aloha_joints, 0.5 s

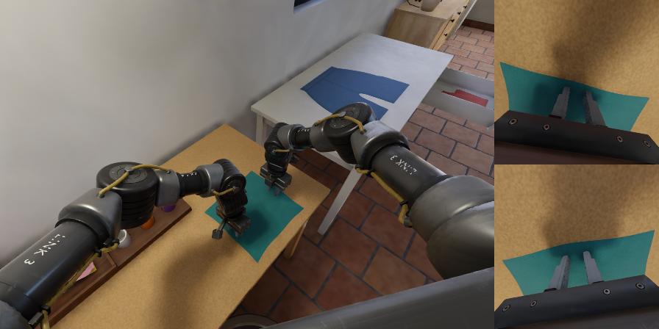R joints 75 12 -126 53 -49 10 14, 590 -221 793, 0 1 -100, -81 -59 0, 27. L joints 66 -11 -111 58 -64 -11 107, 460 -42 793, 0 0 -100, 81 59 0, 27. Torso joints 855. Base. Head -12 50. Camera 123 -16 1546, 63 -13 -76, -21 -98 0
[1.154, -0.198, -1.939, 1.010, -1.123, -0.200, 1.869, 0.24, 1.301, 0.203, -2.206, 0.921, -0.851, 0.176, 0.241, 0.24, 0.855, 0.000, 0.000, 0.000, -0.210, 0.872]

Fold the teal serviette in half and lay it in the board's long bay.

[1.148, -0.205, -1.942, 0.987, -1.120, -0.187, 1.856, 0.09, 1.293, 0.196, -2.210, 0.900, -0.845, 0.184, 0.235, 0.08, 0.854, 0.000, 0.000, 0.000, -0.210, 0.873]
